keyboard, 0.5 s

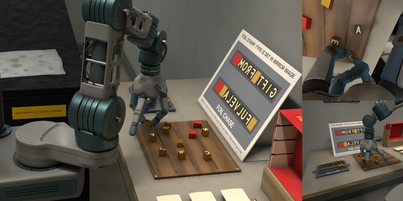R 23 718 1404, 0 100 0, -93 0 36, 16, tips 0 -19 157, 125 0 137, 0 16 158, 24 0 98. Base. Camera 758, 2 42 91, 100 -5 0

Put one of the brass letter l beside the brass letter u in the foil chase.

> a1 r18 w48 e33 x14
